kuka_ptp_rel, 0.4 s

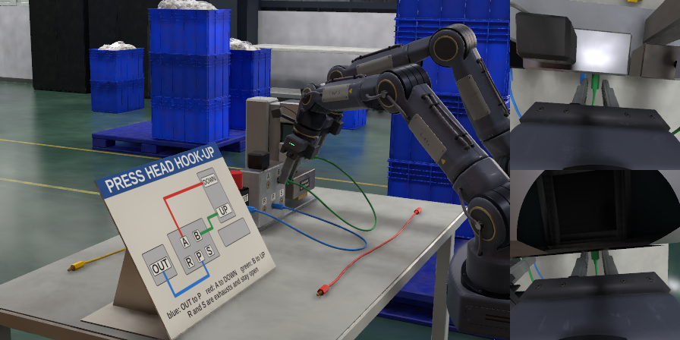R joints -29 35 -49 79 11 50 -11, 602 -295 161, 37 -4 -93, -11 -99 0, 26. L joints -40 62 -8 50 -23 61 36, 618 -125 126, 37 -4 -93, -11 -99 0, 26. Torso joints 425. Camera -16 1720 569, 36 -91 -21, -93 -37 1

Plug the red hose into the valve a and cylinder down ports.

R: PTP_REL {A1 -9.64, A2 -4.09, A3 -8.47, A4 6.06, A5 -5.17, A6 0.26, A7 12.82}
R: GRIP(27.0)
L: PTP_REL {A1 -3.12, A2 -9.55, A3 -4.80, A4 13.94, A5 -0.81, A6 -1.77, A7 11.12}
L: GRIP(28.6)
